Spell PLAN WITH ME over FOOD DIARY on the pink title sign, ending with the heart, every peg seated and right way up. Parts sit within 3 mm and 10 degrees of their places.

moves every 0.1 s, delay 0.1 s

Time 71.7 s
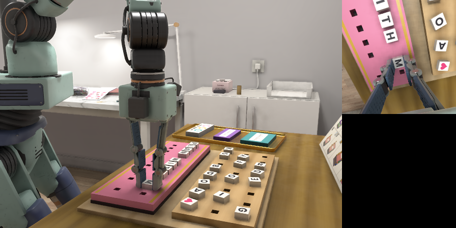C512 R492562410500600500593499463022e472431470

hold
R500503500
R500500500
R500499500
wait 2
R500499500500500500510
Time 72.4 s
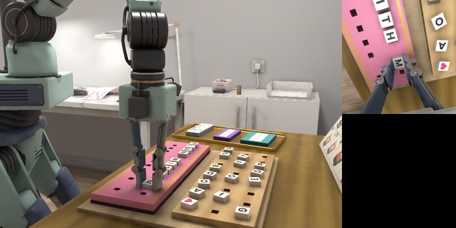C512 R492562410500600500593500463022e472430470

R500499500500500500508
R500500500
hold
hold
hold
R500494500
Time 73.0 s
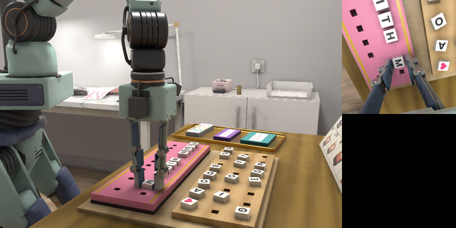C512 R492562410500600500593500463030e472430470

R500488500
R502487500
R506488501500499500500
R517491503500497501500
R528494504500496501500
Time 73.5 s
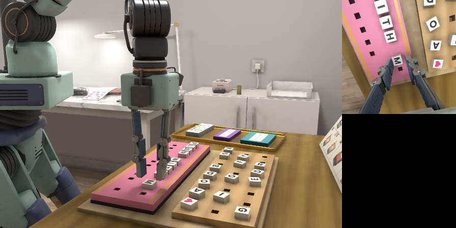C512 R493557411500600500593499464030e471428472

R540498506500495500500
R548500507500493500500
R553501508500492500500
R554502508500492499500e517525504
R555504508500492499500
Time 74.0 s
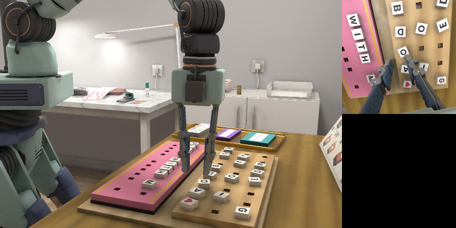C512 R519556414499600500597501476030e478436475

R553506508500493499500
R546506507500494499500
R538505505500495499500
R525504503500496499500
R514503502
